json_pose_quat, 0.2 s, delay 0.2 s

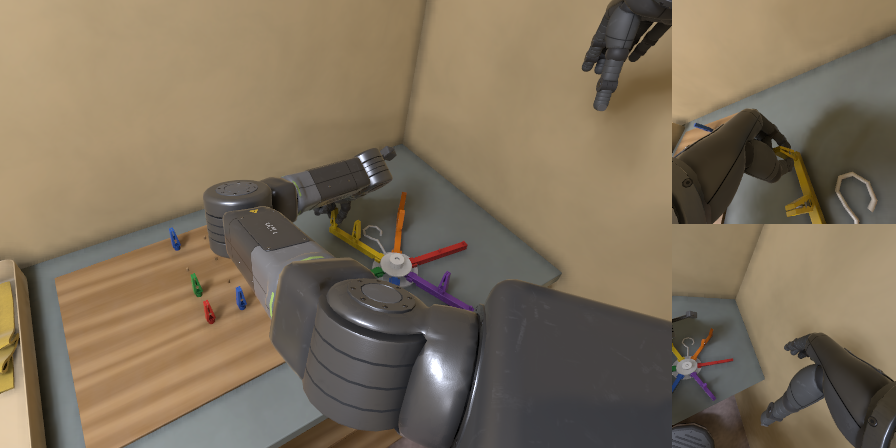R 435 45 505, -1 0 -100, 100 0 -1, 96, tips 15 -12 123, 21 106 124, 4 106 125, -13 107 122, -28 104 102. L 534 426 52, 5 -4 -100, -30 -95 2, 4, tips 12 -31 124, 17 -56 125, 7 -45 63, -10 -43 56, -22 -42 51. Base. Camera -176 200 741, 69 21 -69, 33 -94 4
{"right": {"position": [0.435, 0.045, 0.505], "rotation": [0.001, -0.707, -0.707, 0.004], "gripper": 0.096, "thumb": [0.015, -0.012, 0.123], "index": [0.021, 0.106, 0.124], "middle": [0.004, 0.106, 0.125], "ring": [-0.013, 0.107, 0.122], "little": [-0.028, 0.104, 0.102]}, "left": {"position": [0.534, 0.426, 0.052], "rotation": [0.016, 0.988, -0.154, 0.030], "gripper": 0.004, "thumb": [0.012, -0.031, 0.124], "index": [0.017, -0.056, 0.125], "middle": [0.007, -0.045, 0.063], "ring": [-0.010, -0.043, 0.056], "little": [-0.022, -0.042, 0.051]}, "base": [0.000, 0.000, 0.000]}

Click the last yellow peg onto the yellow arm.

{"left": {"position": [0.533, 0.427, 0.060], "rotation": [0.016, 0.988, -0.154, 0.027], "gripper": 0.007, "thumb": [0.013, -0.028, 0.124], "index": [0.017, -0.060, 0.126], "middle": [0.007, -0.044, 0.063], "ring": [-0.011, -0.043, 0.056], "little": [-0.021, -0.041, 0.051]}}
